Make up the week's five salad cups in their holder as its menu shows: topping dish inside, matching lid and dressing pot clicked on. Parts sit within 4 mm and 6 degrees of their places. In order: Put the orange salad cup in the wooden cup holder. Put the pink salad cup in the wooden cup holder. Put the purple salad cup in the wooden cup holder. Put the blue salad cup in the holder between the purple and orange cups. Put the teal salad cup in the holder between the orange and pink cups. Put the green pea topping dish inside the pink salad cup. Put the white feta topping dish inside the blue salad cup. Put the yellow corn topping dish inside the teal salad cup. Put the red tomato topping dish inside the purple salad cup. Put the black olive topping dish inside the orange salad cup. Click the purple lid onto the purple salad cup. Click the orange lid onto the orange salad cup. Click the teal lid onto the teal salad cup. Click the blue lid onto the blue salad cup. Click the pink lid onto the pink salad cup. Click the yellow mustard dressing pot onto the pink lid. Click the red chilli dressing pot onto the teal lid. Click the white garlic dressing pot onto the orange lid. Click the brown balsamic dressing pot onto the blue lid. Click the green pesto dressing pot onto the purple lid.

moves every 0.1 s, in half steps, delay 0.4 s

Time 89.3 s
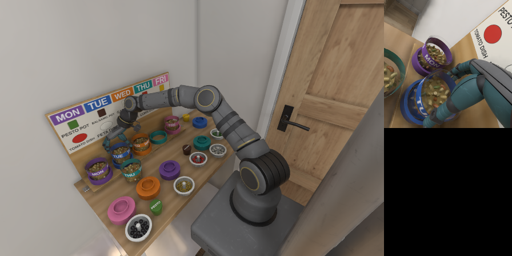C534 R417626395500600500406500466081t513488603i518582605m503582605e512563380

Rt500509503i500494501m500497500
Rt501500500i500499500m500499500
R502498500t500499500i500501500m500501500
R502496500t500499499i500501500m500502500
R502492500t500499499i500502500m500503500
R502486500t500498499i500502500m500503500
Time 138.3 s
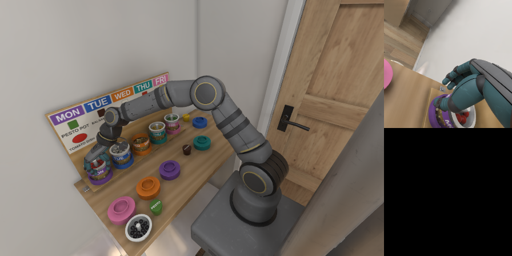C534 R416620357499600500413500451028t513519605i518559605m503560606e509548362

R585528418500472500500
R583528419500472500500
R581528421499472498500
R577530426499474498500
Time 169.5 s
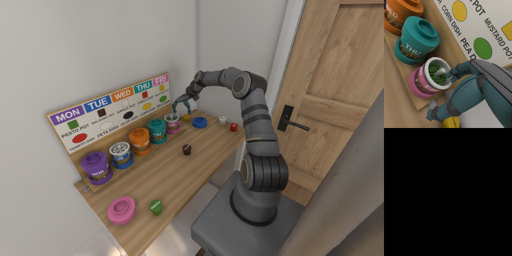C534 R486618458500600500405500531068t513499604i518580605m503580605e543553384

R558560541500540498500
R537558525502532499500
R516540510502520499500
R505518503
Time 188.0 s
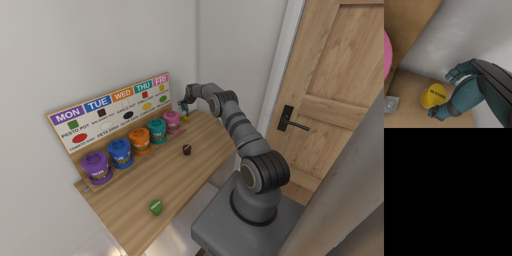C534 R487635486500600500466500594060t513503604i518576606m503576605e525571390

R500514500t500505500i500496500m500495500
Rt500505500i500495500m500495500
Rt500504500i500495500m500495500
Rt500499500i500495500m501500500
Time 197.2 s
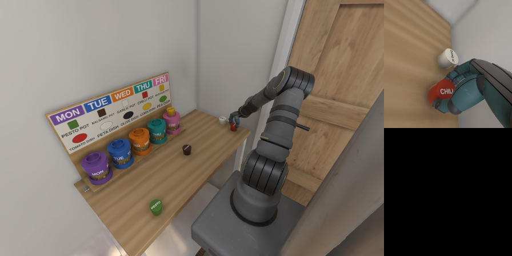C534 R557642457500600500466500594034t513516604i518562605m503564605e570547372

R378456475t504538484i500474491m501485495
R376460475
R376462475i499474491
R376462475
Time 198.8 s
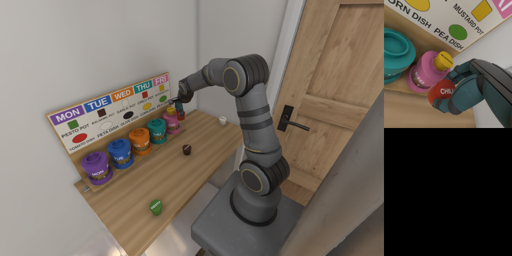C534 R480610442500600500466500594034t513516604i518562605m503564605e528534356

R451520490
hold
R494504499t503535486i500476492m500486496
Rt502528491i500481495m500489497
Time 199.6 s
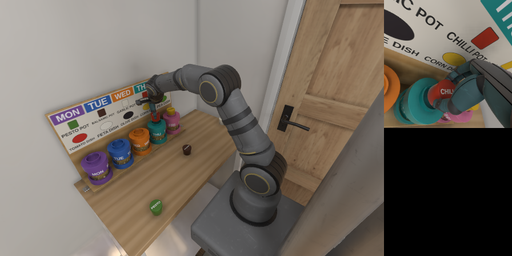C534 R451608436500600500466500594034t513516604i517562605m503564605e515541357

R500530502
R500528502
R500524502
R502526500
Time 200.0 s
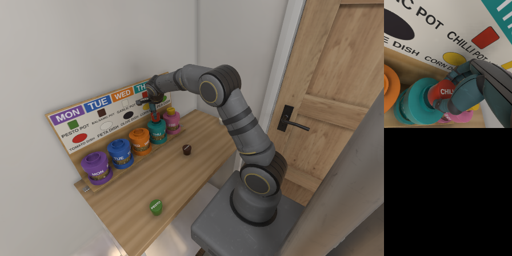C534 R451609436500600500466500594034t513516604i518562605m502564605e515541357

R500528500
R502534500t503530490i500481494
R502536500t503533488i499478493m501488497
R502534500t503537486i499476492m501487496
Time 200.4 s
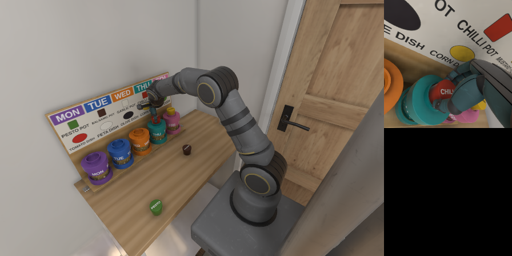C534 R451614436500600500466500594034t513516604i518562605m502563605e514542358

Rt504538484i499475491m501486496
Rt504538485
hold
hold
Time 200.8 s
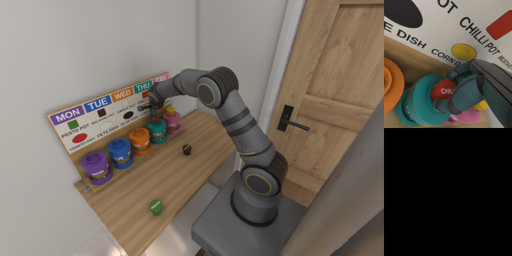C534 R451615436499600501466498594033t513516604i518561605m502563604e513542358

R500516500t501520495i498488497m501493499
R500502500t500501500i499500500m500500501
R500498500t500499500i500501500m500501500
R500494500t500499500i500501500m500501500
R500490500t500499500i500501500m500502500
R500482500t500498500i500502500m500502500
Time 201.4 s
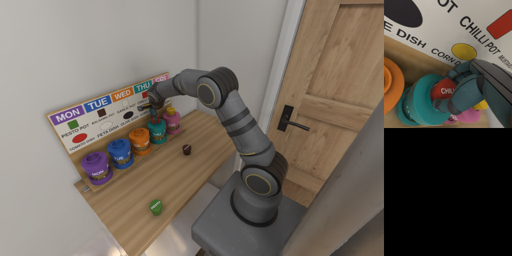C534 R451615436499600500466499594034t514516604i520561605m503563604e513542358

R502462500t500492500i499509500m500509500
R505444503t499487500i498515500m501514500
R528438513t499491500i498511500m501510500
R556448524t499496500i499504500m501503500
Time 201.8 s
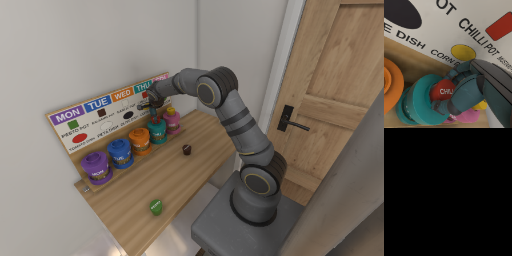C534 R451614436500600500466500594039t514513604i520563605m502566605e514542358

R588476537m500498500
R608502546t500501500i499499500m500498500
R617522551
R619532551
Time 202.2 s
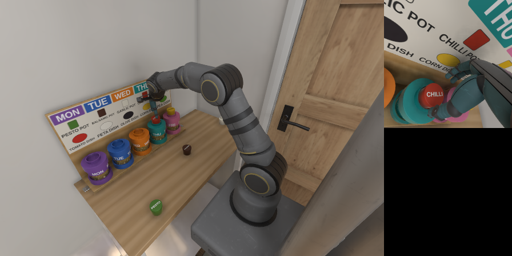C534 R454604437500600500466500594063t513502604i518577605m503578605e516540357

R617536551
R617536551
R617534551
R617534551
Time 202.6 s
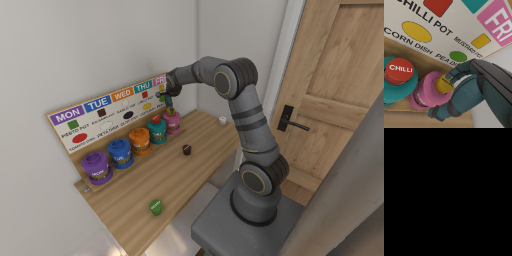C534 R473605445500600500466500594061t513502604i518576605m503576605e524536358

R617536551
R617536551
R617536551
R616534550
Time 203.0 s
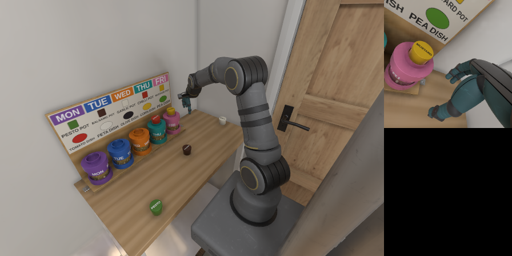C534 R494611454500600500466500594061t513503604i517576605m503576605e532536362

R616536550
R616540550
R610548549
R598558544
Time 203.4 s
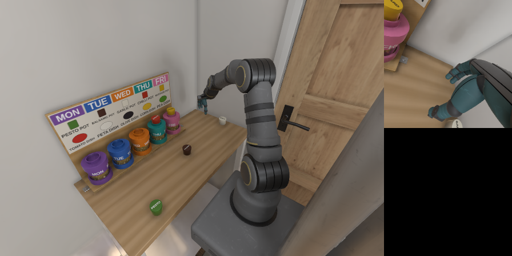C534 R515618463500600500466500594061t513503604i517576605m503576605e540538369

R573562532
R545560519
R519540507
hold
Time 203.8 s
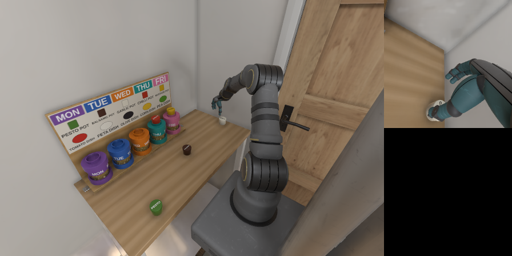C534 R536625472500600500466500594061t513503604i517576605m503576605e551545377

hold
hold
R498502501t500504500i500496500m500497500
R496518501t500506500i500494500m500495500
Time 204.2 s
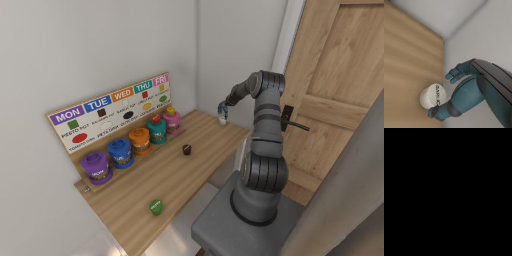C534 R544635475500600500466500594061t513503604i517576605m503576605e557552382

R496536501i500494500m500495500
R496538501t500505500i500494500m500495500
R498530501t500505500i500494500m500495500
Rt500505500i500495500m500495500
Rt500504500i500495500m500495500
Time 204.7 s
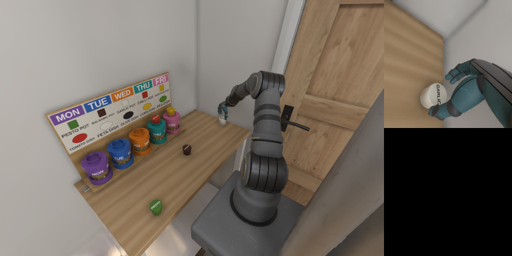C534 R544636475500600500466500594055t513506604i517572605m503573605e557553383

Rt500504500i500495500m500495500
Rt500499500i500501500m500495500
Rt500508499i500496499m500498499
Rt502524495i500486497m500494498
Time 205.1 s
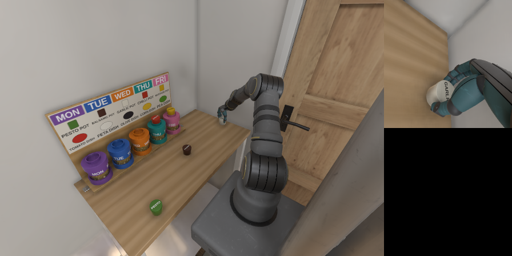C534 R543642476500600500466500594042t513511604i517565605m503567605e558555384

Rt503537488i500477493m501489496
R500500500t504539485i499476492m501487496
Rt504539485i499475492m501485496
R497498497
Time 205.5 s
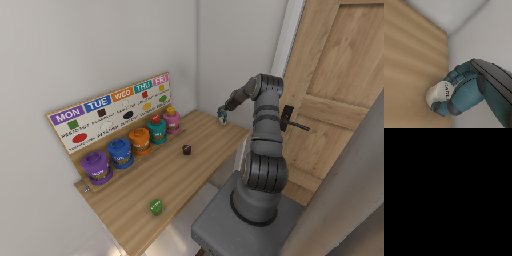C534 R543642476500600500466500594040t513511604i517564605m503564605e558555384

R483484484
R467470465t504539484
R442456443
R423452424
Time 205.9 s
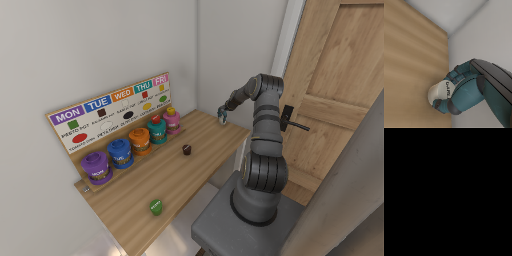C534 R543642476500600500466500594035t513516604i518561605m503564605e558555384

R409452417
R403456415
R398456418
R395458422
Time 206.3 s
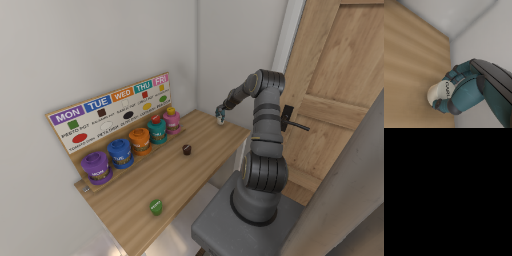C534 R538637470500600500466500594034t513515604i520560605m504564605e555549380

R394456427
R392458429
R389456432
R386458436
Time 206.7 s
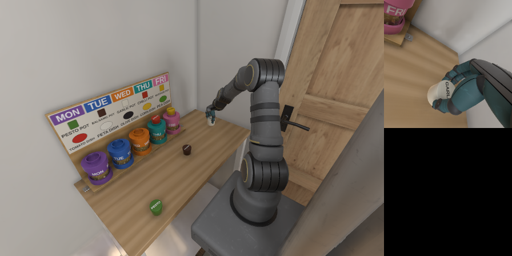C534 R521629455500600500466500594034t513515604i520560605m504564605e545538368

R385458438
R382458441
R380458445
R379460447
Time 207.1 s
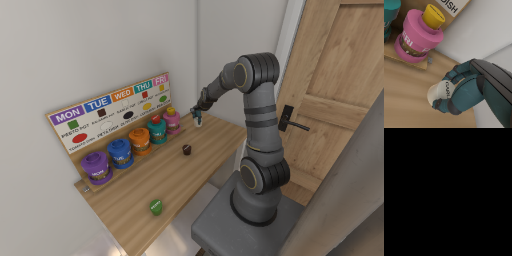C534 R502621442500600500466500594034t513515604i520560605m504564605e535532356

R378460450
R380460453
R377462456
R376464458
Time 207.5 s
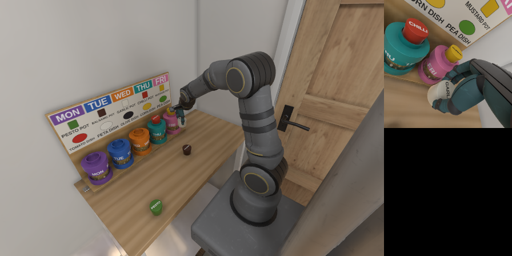C534 R481614431500600500466500594034t513515604i520560605m504564605e529531348

R373474462
R379488465
R406514473
R438532483
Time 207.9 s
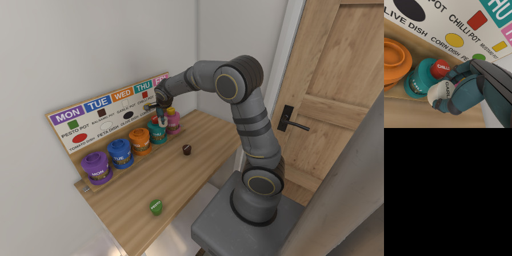C534 R459607423500600500466500594034t513515604i520560605m504564605e522533346

R471528493
R488514499
hold
R501500502
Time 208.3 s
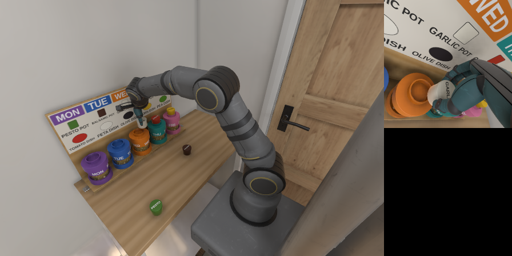C534 R438604416501600500466501594034t513515604i520560605m504564605e510539347

hold
hold
R501502502493500496500
R501506504488500491500
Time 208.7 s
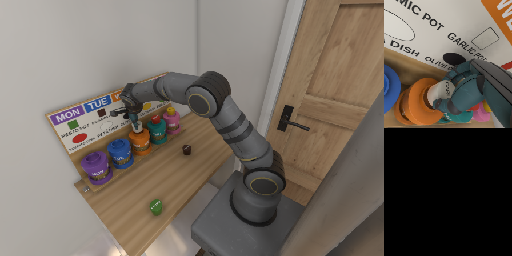C534 R434608415500600500466500594034t513515604i520560605m504564605e507542347

R499514504488500491500
R499520504
R500522500
R502522500
R502524500
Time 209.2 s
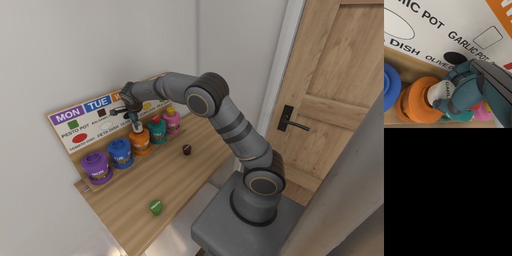C534 R434609415503600495466506594034t513515604i520560605m504564605e506543349

R501528502
R502534500
R502538500
R504536501
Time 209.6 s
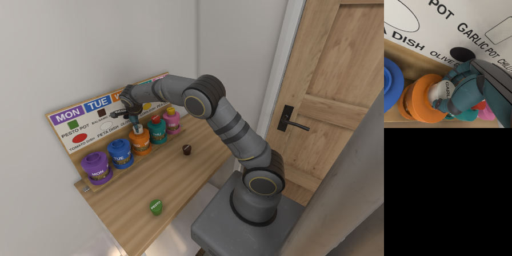C534 R434613415505600493466508594034t513515604i520560605m504564605e505545350

R504534501
hold
hold
R504516501t502521495i498488497m500493499
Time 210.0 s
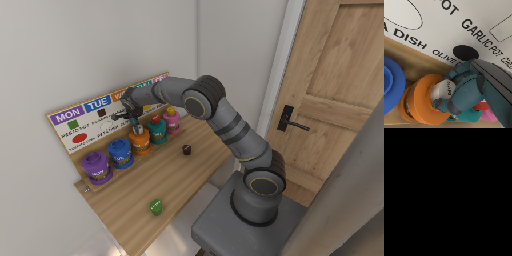C534 R433614415503600495466506594033t513515604i520559604m504563604e504545350

R504502501t500499500i500499500m500499500
R504498501i500501500m500501500
R504494501t500499500i500501500m500501500
R504490501t500499500i500502500m500502500
R502482500t500499500i500502500m500502500
R502462500t500492500i499509501m500509501
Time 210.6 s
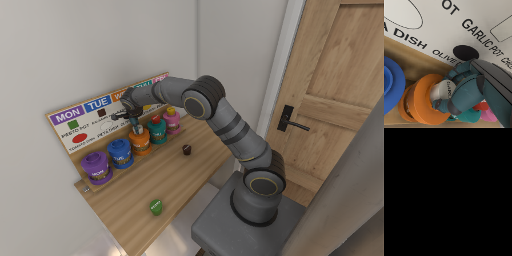C534 R433614415504600495466506594035t513514604i520560604m504563604e504545350

R506448499500502500500t500488499i499516500m500516500
R535458498502508500500t500491500i497515500m500511501
R571484496502516500500t500497500i498506500m500504500
R600518493504522501500i499499500m500497500
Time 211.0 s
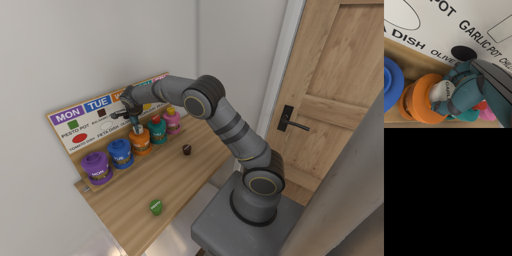C534 R434613415505600494466508594040t513511604i521563605m504566604e505545350

R615544492504528501500m500497500
R619562491504532501500t500501500
R619568493504532501500
R619568493504532501500
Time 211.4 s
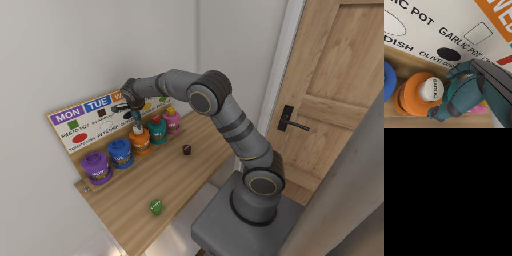C534 R439606415504600494470507595065t513501604i518578605m504579605e509541348

R617568491504532501500
R615568490504532501500
R611568491504532501500
R592562495504526501500
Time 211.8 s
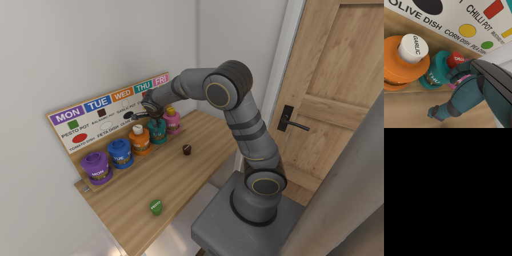C534 R460616413502600497488504599061t513502604i518576605m504576605e518534342

R567550495502520500500
R537532499500512500500
R516514500500506500500
hold
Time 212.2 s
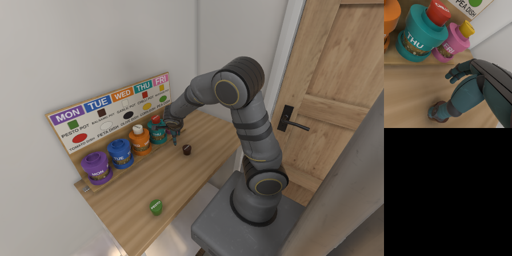C534 R481628412500600499508501600060t513503604i518576605m504576605e521532339

hold
hold
hold
hold
